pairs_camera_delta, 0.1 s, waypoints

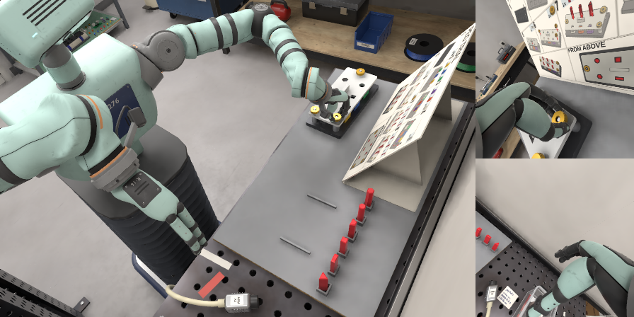R -91 100 540, 17 61 77, 75 43 -51, 81, tips 13 -10 103, 18 89 104, 3 89 105. L 285 -120 1038, 18 61 77, -84 50 -20, 19, tips 13 -24 104, 18 -55 105, 3 -56 105. Base. Camera 866, -18 -61 -78

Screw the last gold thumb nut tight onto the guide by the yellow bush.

R: position x=+0 y=+0 z=+0 rotation rx=+0.2 ry=+0.0 rz=-0.1 | L: position x=-2 y=+1 z=+1 rotation rx=+2.6 ry=+9.0 rz=+11.7 grip=-15 thumb thumb_x=+1 thumb_y=-14 thumb_z=-4 index index_x=+0 index_y=+8 index_z=-3 middle middle_x=+1 middle_y=+5 middle_z=-1 | base forward=+0 left=+0 turn_left=+0.0
